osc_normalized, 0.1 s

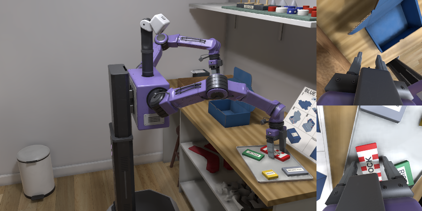R 584 -447 22, 6 -17 -98, -93 -36 1, 77. L 538 197 210, 9 -17 -98, -69 -73 6, 42. Base. Camera -260 -1583 778, 21 91 -37, 97 -23 -1

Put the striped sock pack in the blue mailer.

[0.000, 0.000, 0.000, 0.000, 0.000, 0.000, -0.64, 0.000, 0.000, 0.000, 0.000, 0.000, 0.000, 0.11, 0.000, 0.000, 0.000]
